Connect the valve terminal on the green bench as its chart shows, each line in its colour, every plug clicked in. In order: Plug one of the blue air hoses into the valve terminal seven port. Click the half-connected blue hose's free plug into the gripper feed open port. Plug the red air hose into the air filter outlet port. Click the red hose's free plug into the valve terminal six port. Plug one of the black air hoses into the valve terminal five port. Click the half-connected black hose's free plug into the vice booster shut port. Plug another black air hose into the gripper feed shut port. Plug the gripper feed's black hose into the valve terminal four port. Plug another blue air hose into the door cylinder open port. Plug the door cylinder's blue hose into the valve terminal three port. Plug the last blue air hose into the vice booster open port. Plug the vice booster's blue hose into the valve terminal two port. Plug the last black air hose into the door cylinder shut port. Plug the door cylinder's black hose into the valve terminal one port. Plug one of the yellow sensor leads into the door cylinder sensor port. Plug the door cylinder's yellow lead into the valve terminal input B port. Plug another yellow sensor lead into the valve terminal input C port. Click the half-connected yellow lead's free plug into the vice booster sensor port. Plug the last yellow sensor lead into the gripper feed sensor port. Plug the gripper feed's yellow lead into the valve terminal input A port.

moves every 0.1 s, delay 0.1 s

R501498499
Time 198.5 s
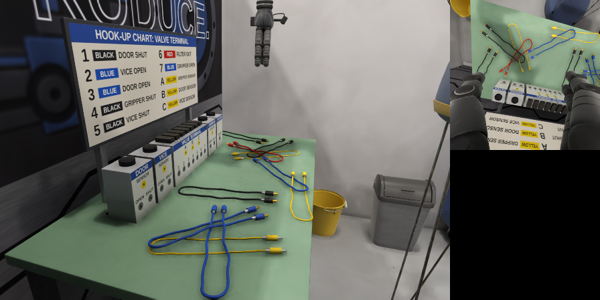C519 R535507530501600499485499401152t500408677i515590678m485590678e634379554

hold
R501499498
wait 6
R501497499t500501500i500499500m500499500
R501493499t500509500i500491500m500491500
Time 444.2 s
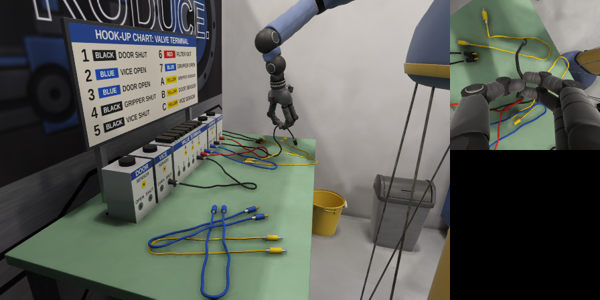C519 R561575536521597516560500420000t500488659i515505660m485504660e603443596

hold
hold
hold
hold
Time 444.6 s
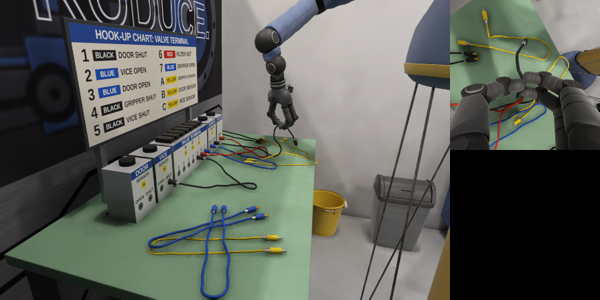C519 R561575536521597516560500420000t500488659i515505660m485504660e603443596

hold
hold
hold
hold
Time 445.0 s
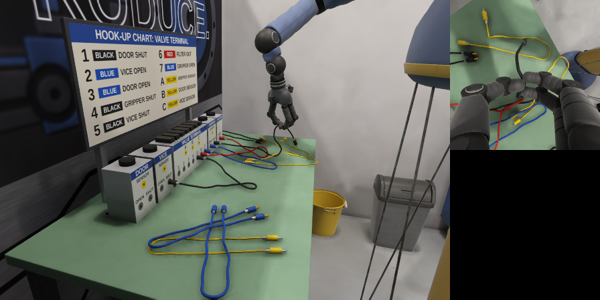C519 R561575536521597516560500420000t500488659i515505660m485504660e603443596

hold
hold
hold
R502499500500499500500
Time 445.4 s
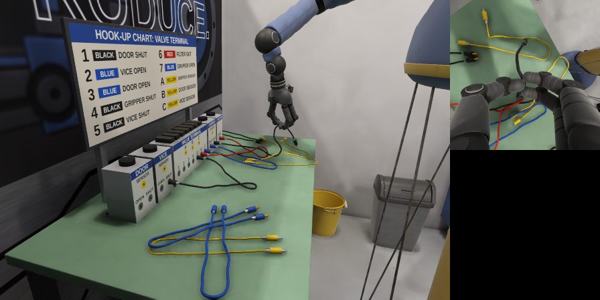C519 R561575536521597516560500420000t500488659i515505660m485504660e603443596

R505499506501496498500
R509499512503492497500
R510500515505489496500e496500499
R511500516506487495500e493498499
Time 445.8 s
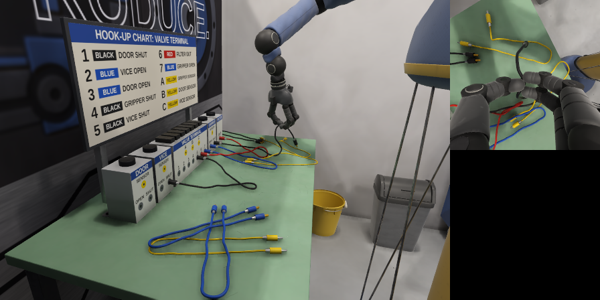C519 R563575539522596518565500424000t500488659i515505660m485504660e604443596

R511500517506486495500e489493497
R514503520507485495500e487491496
R515507521507485495500e488492497
R514514518504488497500e497498499
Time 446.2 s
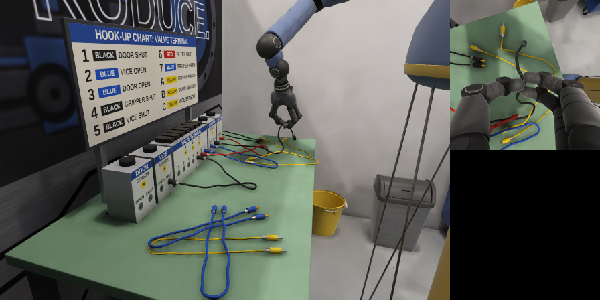C519 R567577547524592531579500438000t500488659i515505660m485504660e599441595

R512520513500493500500e510504502
R509525506497496503500
R506528501494498504500
R501528495490499506500e536510509
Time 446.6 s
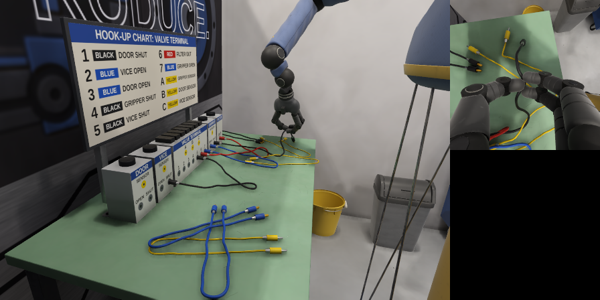C519 R572584553522591535586500448000t500488659i515505660m485504660e601442595

R498527492487499508500e546508511
R498526491485499510500
R497524491484500510500t500522484
R497519492486500508500
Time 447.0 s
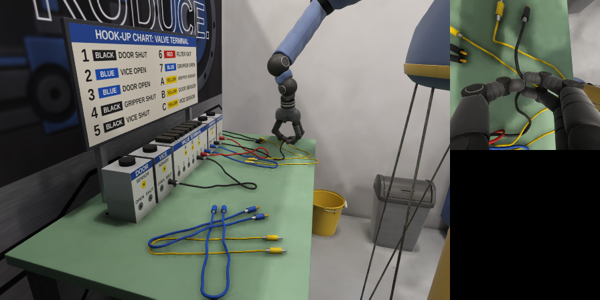C519 R571597551514597522587499450000t500488659i515505660m485504660e614445599

R497513494489500507500
R498506496m500483488
hold
hold
